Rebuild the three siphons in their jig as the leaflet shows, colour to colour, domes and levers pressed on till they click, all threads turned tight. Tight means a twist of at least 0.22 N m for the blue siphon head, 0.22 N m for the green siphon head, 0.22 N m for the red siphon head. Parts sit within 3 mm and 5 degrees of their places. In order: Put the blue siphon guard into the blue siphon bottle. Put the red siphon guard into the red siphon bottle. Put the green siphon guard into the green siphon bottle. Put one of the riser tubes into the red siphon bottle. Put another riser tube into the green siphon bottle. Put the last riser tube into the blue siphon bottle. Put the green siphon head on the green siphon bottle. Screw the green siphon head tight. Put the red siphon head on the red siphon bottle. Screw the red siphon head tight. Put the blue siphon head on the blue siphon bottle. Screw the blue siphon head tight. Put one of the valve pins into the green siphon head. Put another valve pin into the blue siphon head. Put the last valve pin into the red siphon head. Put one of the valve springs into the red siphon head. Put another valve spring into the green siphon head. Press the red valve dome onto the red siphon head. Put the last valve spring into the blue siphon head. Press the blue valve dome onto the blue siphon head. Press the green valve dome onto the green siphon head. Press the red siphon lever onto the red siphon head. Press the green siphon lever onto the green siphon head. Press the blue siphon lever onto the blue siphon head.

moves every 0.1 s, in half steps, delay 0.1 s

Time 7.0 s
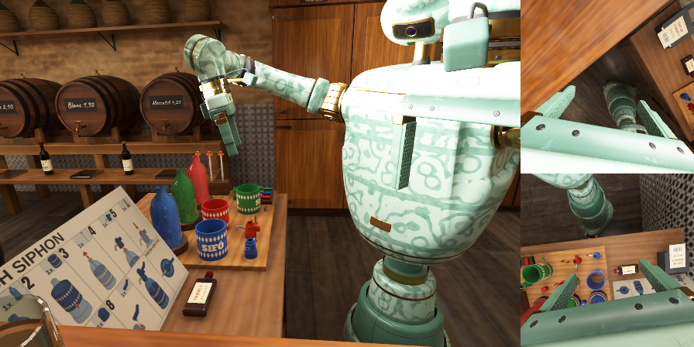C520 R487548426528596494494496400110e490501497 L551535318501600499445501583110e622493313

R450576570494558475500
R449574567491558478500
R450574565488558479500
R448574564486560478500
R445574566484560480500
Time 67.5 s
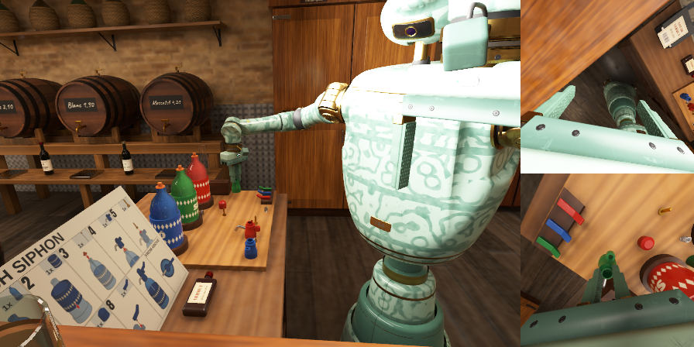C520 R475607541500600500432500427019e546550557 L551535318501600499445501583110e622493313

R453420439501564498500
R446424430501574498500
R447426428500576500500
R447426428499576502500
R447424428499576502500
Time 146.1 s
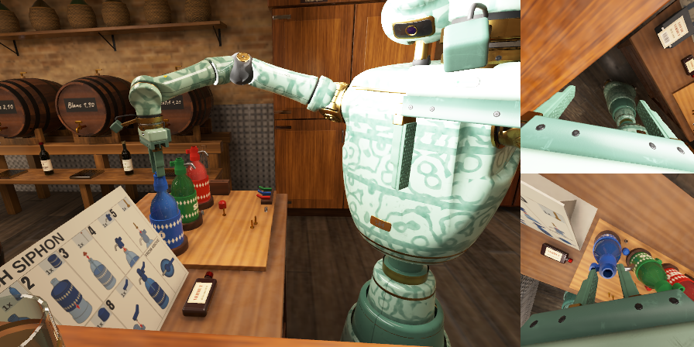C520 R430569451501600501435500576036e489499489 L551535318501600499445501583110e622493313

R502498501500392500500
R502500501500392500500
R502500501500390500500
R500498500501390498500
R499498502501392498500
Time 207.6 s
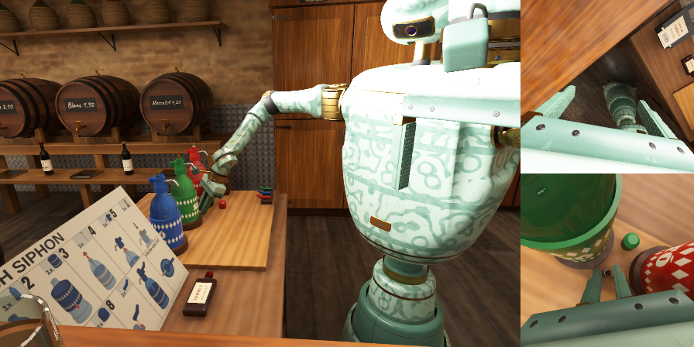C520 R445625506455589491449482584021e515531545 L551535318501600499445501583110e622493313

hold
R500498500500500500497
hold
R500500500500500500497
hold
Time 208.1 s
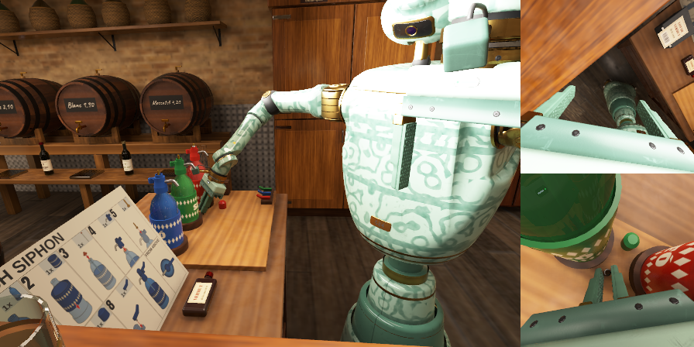C520 R445625506455589491449482584015e515531546 L551535318501600499445501583110e622493313

R500500500500500500497
hold
hold
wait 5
R512480502500500500494
R524454504500500500494
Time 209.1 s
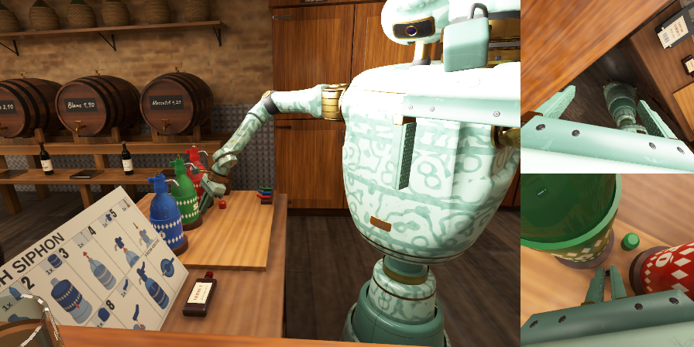C520 R445625506455589491449482584012e515531545 L551535318501600499445501583110e622493313

R540424508500502500494
R549404511
R550394509
R539392505499500497500
R514394496495502496500
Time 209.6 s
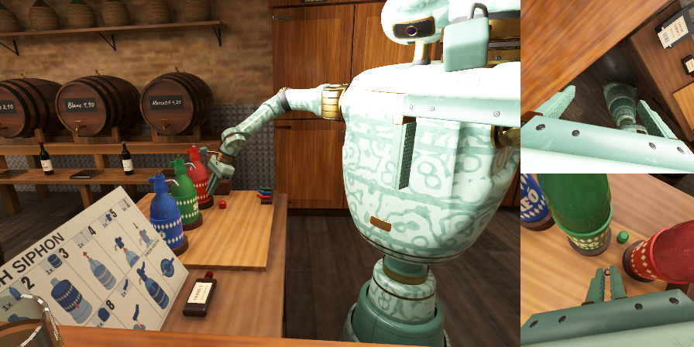C520 R454605508454588491449482584011e531529555 L551535318501600499444501583110e622493313

R489398490493504495500
R460404480491506495500
R438406472489508494500
R425408467489508494500
R423412467489508494500
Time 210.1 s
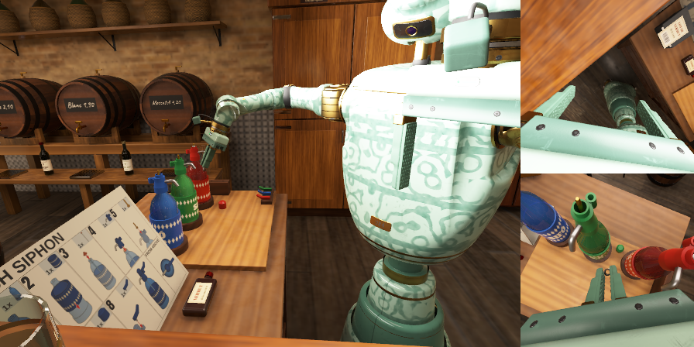C520 R449579504457589487452489587011e530527555 L551535318501600499445501583110e622493313

R432424470489508494500
R443436476491508497500
R459454484494506498500
R474470491496504499500
R487484495
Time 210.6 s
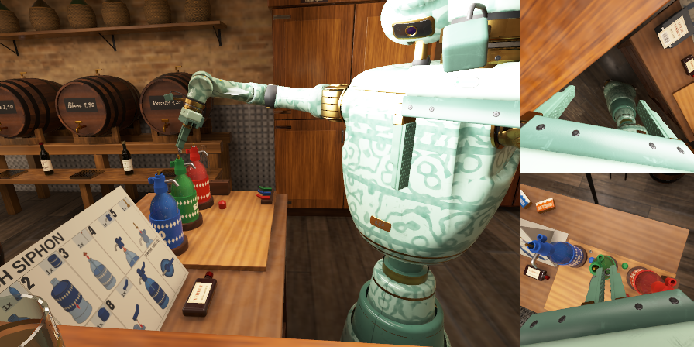C520 R432561498461590483458499591011e514525545 L551535318501600499445501583110e622493313

hold
hold
hold
hold
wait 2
R507502487
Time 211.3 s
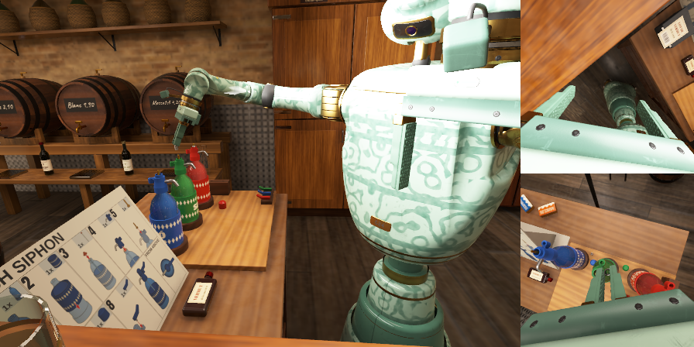C520 R430559497461590482459500591011e513525544 L551535318501600499444501583110e622493313

R513504475
R514504471
R513504475
R508506484
R503510492
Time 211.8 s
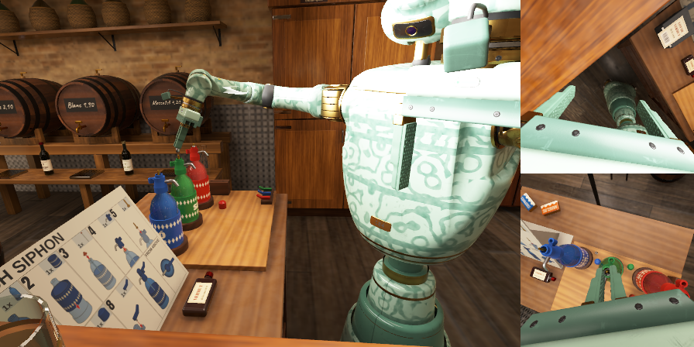C520 R433560491460590482459500591011e512525543 L551535318501600499445501583110e622493313

R501510498
R502508501
R502504501
hold
hold
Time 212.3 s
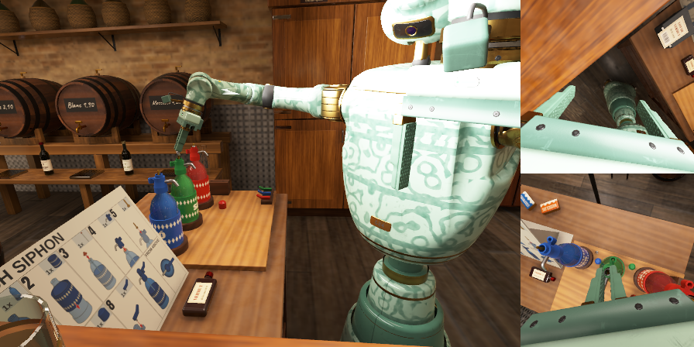C520 R433562491461590482459500591011e512525543 L551535318501600499445501583110e622493313

R500510500
R500520500
R501526503
R501522503
R502512501
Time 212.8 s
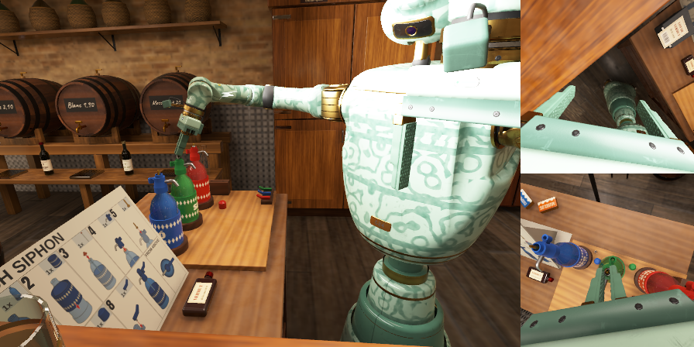C520 R433567491461590482459500591011e512526544 L551535318501600499445501583110e622493313

hold
hold
hold
R500500500500500500514
hold
hold
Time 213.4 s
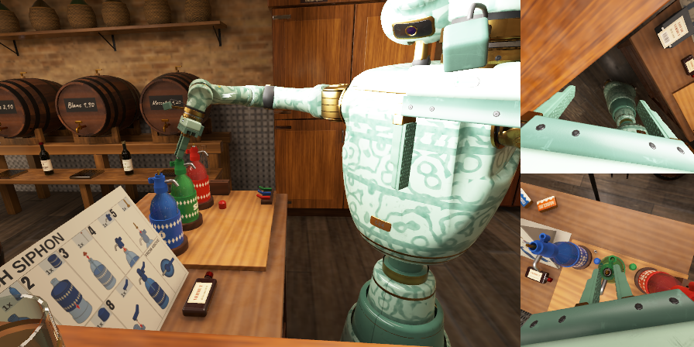C520 R433568491461590482459500591025e513526544 L551535318501600499445501583110e622493313

hold
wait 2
R502476501
R503454503500502500500
R506442506500508500500
R512446513499518497504
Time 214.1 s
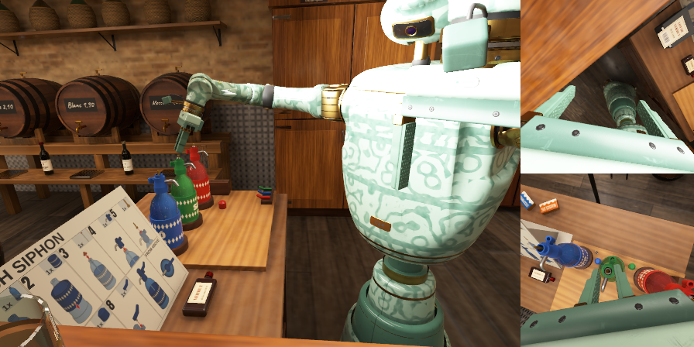C520 R434562491460590483460500592025e512525544 L551535318501600499445501583110e622493313

R522476522498532493500
R531516532497546490505
R541560542496558488500
R549588549496568486504
R552604552497574484500e531514521 Le498500499
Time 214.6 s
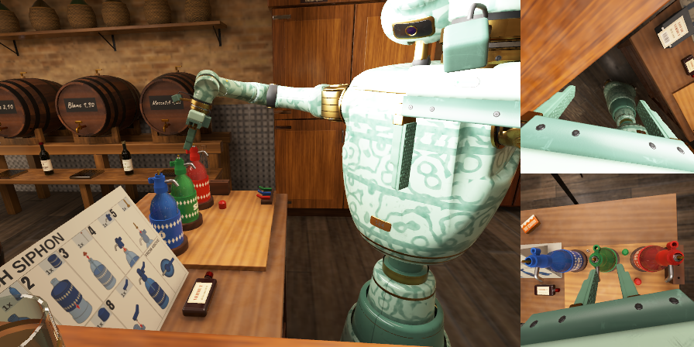C520 R441565499463593495498504600038e516525546 L551535318501600499445501583110e622493313

R554608553495574485504
R554606551495574485500
R556608551495574483505
R555606549495574485500
R552602546496572486500
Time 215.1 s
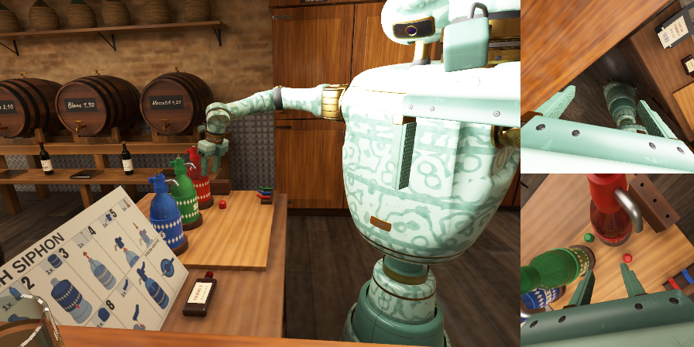C520 R456593512479597512562504579047e522528551 L551535318501600499445501583110e622493313

R542590538498556489500
R526574528496538492500
R513554517497520497500
R505536510
R501518503500502500500
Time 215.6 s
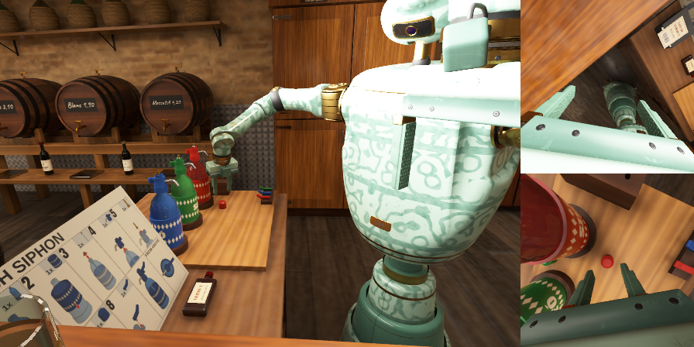C520 R464613520492598515587500550047e522528550 L551535318501600499445501583110e622493313

hold
hold
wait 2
R497516503
R494534504
R494542504
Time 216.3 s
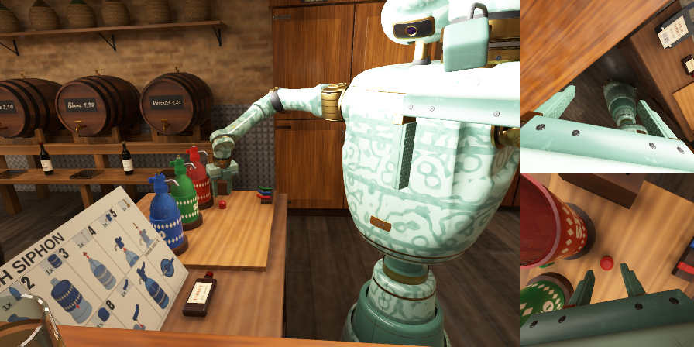C520 R463616521492598515587500549047e520529550 L551535318501600499445501583110e622493313

R496542505
R497536508
R499526504
R499512502
hold
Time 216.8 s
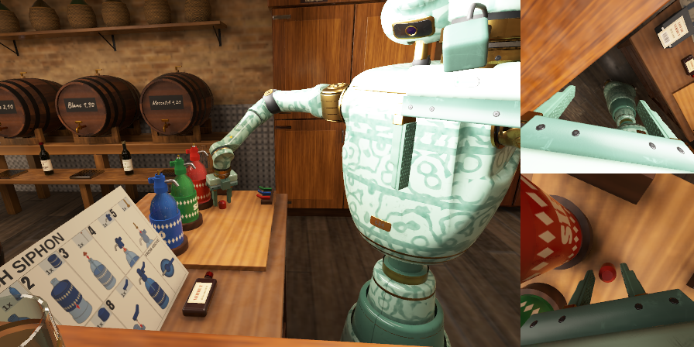C520 R462626522492598515587499549047e516530546 L551535318501600499445501583110e622493313

hold
R500500500500500500460
R500500500500500500460
R500500500500500500465
hold
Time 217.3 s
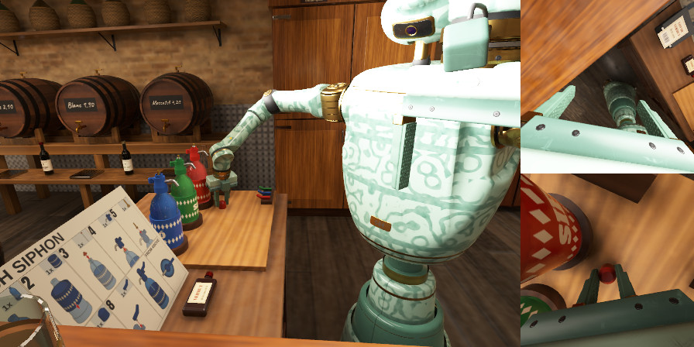C520 R462627522492598515587500549029e516530546 L551535318501600499445501583110e622493313

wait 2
R503478497
R506452494
R508420488
R512400485e537492521
R512386483e535494521
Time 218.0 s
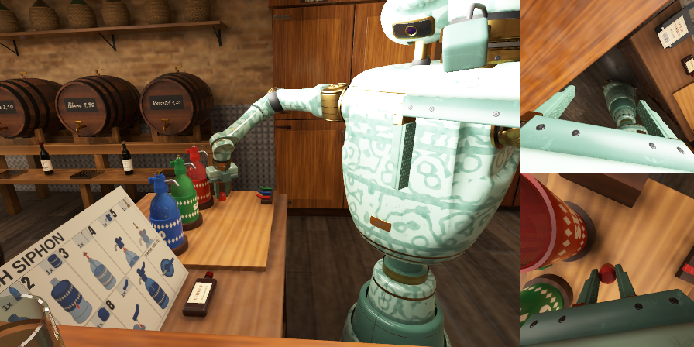C520 R463615520491598515587500549029e520529549 L551535318501600499445501583110e622493313

R510382482e526498516
R511380481
R510380482
R504384489501506498500
R492394497501512498500
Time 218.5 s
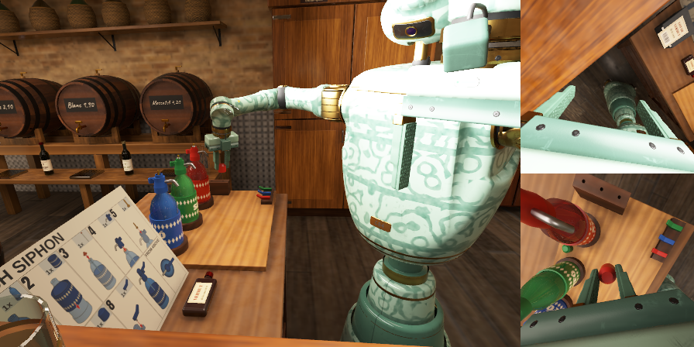C520 R465584516491598515587500549029e526527553 L551535318501600499445501583110e622493313

R473406510501520498500
R454418522501530498500
R434432536501542498500
R420446546500548500500
R423458545500546500500
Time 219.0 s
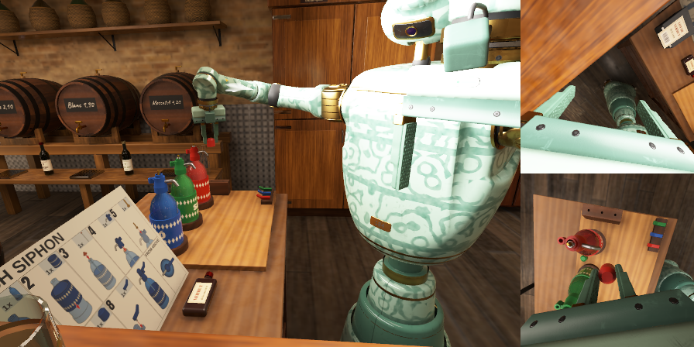C520 R454562521497599517597499525029e519525548 L551535318501600499445501583110e622493313

R432468542502542501500
R446480534502534501500
R458496528502526501500e471484473
R472510520501518503500e484488486
R486522510e495498496
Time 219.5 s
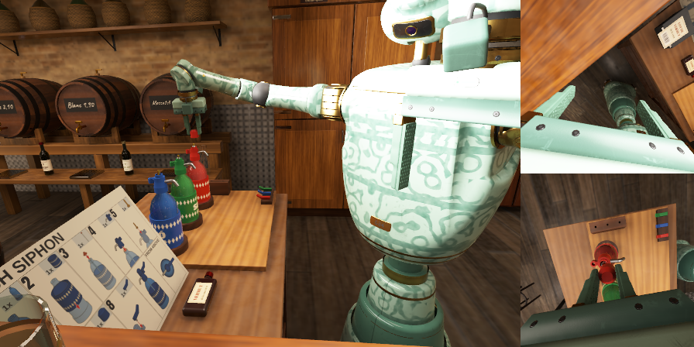C520 R439557531503598517600499493029e506523538 L551535318501600499444501583110e622493313

R494520504e499504502
Re501502503
hold
hold
R502500501
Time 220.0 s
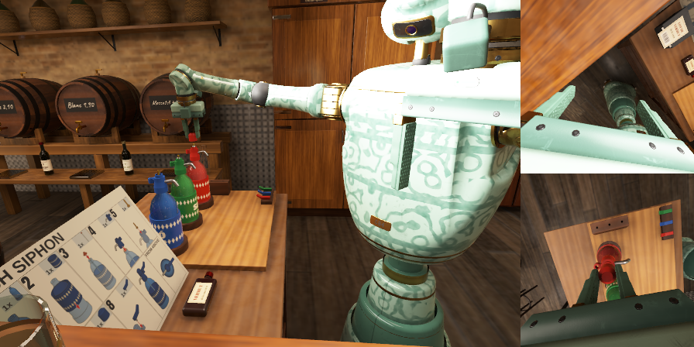C520 R438560531502598517600500491029e506523537 L551535318501600499444501583110e622493313

hold
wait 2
R500508500
R500518500
R499520502
R499518502
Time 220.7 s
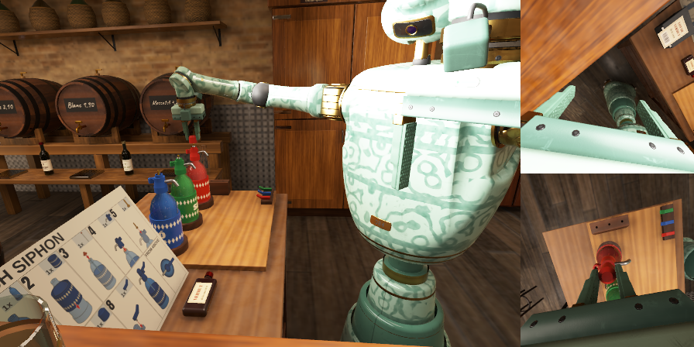C520 R438563531502598517600499491029e506523537 L551535318501600499445501583110e622493313

R500516500
R503516499
R502516501
R502516501
R500516500
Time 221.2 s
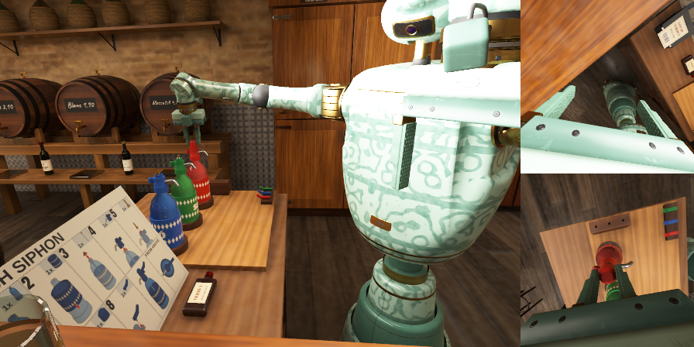C520 R438567531502598517600499491029e506524538 L551535318501600499445501583110e622493313

R500518500
R500526500
R499530502
R499530502
R501522503
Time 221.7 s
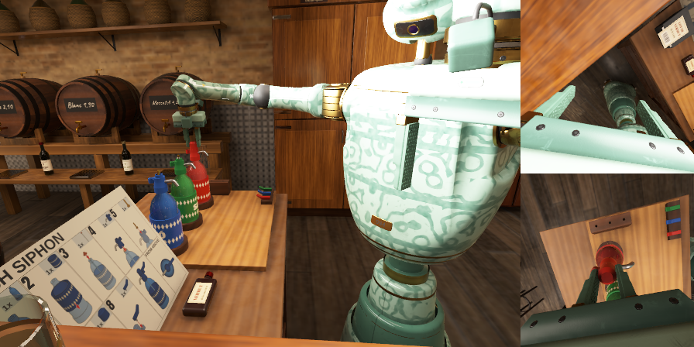C520 R438569531501598517600501491030e507525538 L552535318501600499445501583110e622493313

R501508503501500498500
R501496503
R501492503
R502490501
hold
